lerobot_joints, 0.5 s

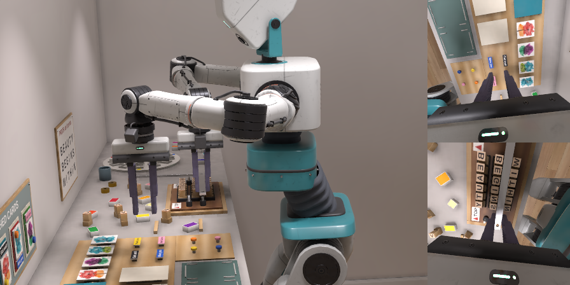R joints 97 9 -98 121 93 -79 12, 270 18 884, -1 2 -100, -99 -15 0, 18. L joints 128 81 -121 119 -82 93 -44, 359 380 942, 0 0 -100, 99 15 0, 31. Torso joints 327. Base. Camera 24 1797 1422, 11 -97 -22, -99 -11 -4
{"right_j1.pos": 97.5, "right_j2.pos": 9.4, "right_j3.pos": -97.5, "right_j4.pos": 120.6, "right_j5.pos": 93.1, "right_j6.pos": -79.5, "right_j7.pos": 12.0, "right_grip.pos": 14, "left_j1.pos": 128.0, "left_j2.pos": 80.9, "left_j3.pos": -121.3, "left_j4.pos": 119.4, "left_j5.pos": -82.0, "left_j6.pos": 92.7, "left_j7.pos": -44.3, "left_grip.pos": 25, "t1.pos": 327.1, "forward.pos": 0.0, "left.pos": 0.0, "turn_left.pos": 0.0}

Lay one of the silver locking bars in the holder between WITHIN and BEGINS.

{"right_j1.pos": 95.7, "right_j2.pos": 9.1, "right_j3.pos": -99.6, "right_j4.pos": 120.5, "right_j5.pos": 90.3, "right_j6.pos": -78.2, "right_j7.pos": 12.4, "right_grip.pos": 7, "left_j1.pos": 128.0, "left_j2.pos": 80.9, "left_j3.pos": -121.3, "left_j4.pos": 119.4, "left_j5.pos": -82.0, "left_j6.pos": 92.7, "left_j7.pos": -44.3, "left_grip.pos": 25, "t1.pos": 327.2, "forward.pos": 0.0, "left.pos": 0.0, "turn_left.pos": 0.0}
